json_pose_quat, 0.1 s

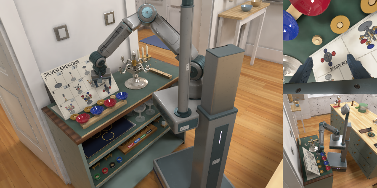R 346 471 143, 37 -7 -93, 18 98 0, 72. Base. Camera -857 610 839, 79 -25 -55, -34 -94 -7
{"arm": {"position": [0.346, 0.471, 0.143], "rotation": [0.190, 0.086, 0.978, -0.018], "gripper": 0.072}, "base": [0.000, 0.000, 0.000]}

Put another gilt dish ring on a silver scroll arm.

{"arm": {"position": [0.333, 0.497, 0.098], "rotation": [0.193, 0.061, 0.979, -0.013]}}
